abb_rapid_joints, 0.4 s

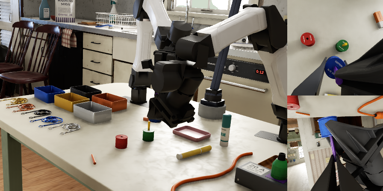R joints 55 5 118 -9 126 12, 400 28 156, 90 28 -33, -31 95 -4, 6. L joints 22 31 81 66 59 101, 403 24 100, -16 -49 -85, -97 23 6, 33. Camera 1207 585 403, -77 -58 -25, -61 79 5
T_ROB_R: MoveAbsJ [55.1,5.2,118.0,-9.1,125.6,12.2], vmax, fine, tool0;
T_ROB_R: g_MoveTo 5.7;
T_ROB_L: MoveAbsJ [22.3,31.1,80.6,66.0,58.8,100.9], vmax, fine, tool0;
T_ROB_L: g_MoveTo 33.1;

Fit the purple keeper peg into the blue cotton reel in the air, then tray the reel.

T_ROB_R: MoveAbsJ [55.0,5.4,119.2,-10.6,125.4,12.3], vmax, fine, tool0;
T_ROB_R: g_MoveTo 0.0;
T_ROB_L: MoveAbsJ [22.3,31.2,80.4,66.0,58.9,101.1], vmax, fine, tool0;
T_ROB_L: g_MoveTo 23.1;
